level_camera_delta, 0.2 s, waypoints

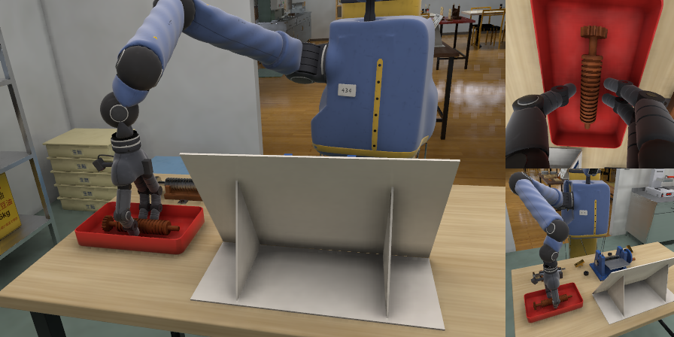R -290 459 847, 0 100 -1, 24 1 97, 47, tips 0 -35 177, 15 34 178, -15 34 178. Camera 492, -3 38 93, 100 7 0

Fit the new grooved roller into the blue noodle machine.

R501472500t500500500i500499500m500500500
